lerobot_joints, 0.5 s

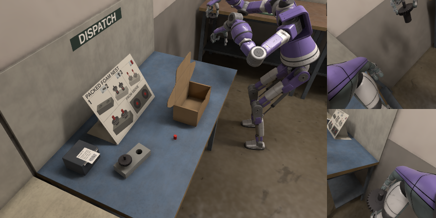R joints 78 46 -21 109 68 -94 28, 529 -205 1073, -6 24 -97, 97 26 1, 38, tips 15 9 125, 15 78 125, 6 45 63, -10 43 56. L joints 86 44 -48 122 64 -88 33, 472 98 1010, -7 0 -100, -84 53 6, 75, tips 15 -2 124, 24 -91 126, 6 -92 125, -10 -40 66. Torso joints 425. Base. Camera 653 1748 1840, 9 -74 -67, -99 -13 0
{"right_j1.pos": 77.7, "right_j2.pos": 45.8, "right_j3.pos": -20.7, "right_j4.pos": 109.2, "right_j5.pos": 67.6, "right_j6.pos": -93.5, "right_j7.pos": 27.8, "right_grip.pos": 39, "right_thumb_x.pos": 14.8, "right_thumb_y.pos": 8.8, "right_thumb_z.pos": 124.6, "right_index_x.pos": 14.8, "right_index_y.pos": 78.4, "right_index_z.pos": 125.3, "right_middle_x.pos": 6.2, "right_middle_y.pos": 44.7, "right_middle_z.pos": 62.6, "right_ring_x.pos": -10.3, "right_ring_y.pos": 42.6, "right_ring_z.pos": 56.1, "left_j1.pos": 85.9, "left_j2.pos": 44.4, "left_j3.pos": -48.1, "left_j4.pos": 122.5, "left_j5.pos": 63.7, "left_j6.pos": -87.9, "left_j7.pos": 32.6, "left_grip.pos": 78, "left_thumb_x.pos": 15.1, "left_thumb_y.pos": -1.8, "left_thumb_z.pos": 124.4, "left_index_x.pos": 24.1, "left_index_y.pos": -91.2, "left_index_z.pos": 125.5, "left_middle_x.pos": 6.0, "left_middle_y.pos": -91.8, "left_middle_z.pos": 125.3, "left_ring_x.pos": -10.1, "left_ring_y.pos": -40.3, "left_ring_z.pos": 65.6, "t1.pos": 424.7, "forward.pos": 0.0, "left.pos": 0.0, "turn_left.pos": 0.0}

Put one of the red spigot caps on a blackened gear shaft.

{"right_j1.pos": 78.3, "right_j2.pos": 45.6, "right_j3.pos": -20.9, "right_j4.pos": 109.0, "right_j5.pos": 67.9, "right_j6.pos": -94.2, "right_j7.pos": 28.0, "right_grip.pos": 23, "right_thumb_x.pos": 16.2, "right_thumb_y.pos": 32.9, "right_thumb_z.pos": 121.5, "right_index_x.pos": 17.3, "right_index_y.pos": 55.3, "right_index_z.pos": 120.5, "right_middle_x.pos": 6.3, "right_middle_y.pos": 44.2, "right_middle_z.pos": 62.9, "right_ring_x.pos": -10.3, "right_ring_y.pos": 42.3, "right_ring_z.pos": 56.3, "left_j1.pos": 85.9, "left_j2.pos": 44.5, "left_j3.pos": -48.0, "left_j4.pos": 122.6, "left_j5.pos": 63.7, "left_j6.pos": -87.9, "left_j7.pos": 32.6, "left_grip.pos": 78, "left_thumb_x.pos": 15.1, "left_thumb_y.pos": -1.9, "left_thumb_z.pos": 124.4, "left_index_x.pos": 24.1, "left_index_y.pos": -91.8, "left_index_z.pos": 125.5, "left_middle_x.pos": 6.0, "left_middle_y.pos": -91.8, "left_middle_z.pos": 125.3, "left_ring_x.pos": -10.2, "left_ring_y.pos": -40.8, "left_ring_z.pos": 65.0, "t1.pos": 424.8, "forward.pos": 2.0, "left.pos": 77.1, "turn_left.pos": -5.8}
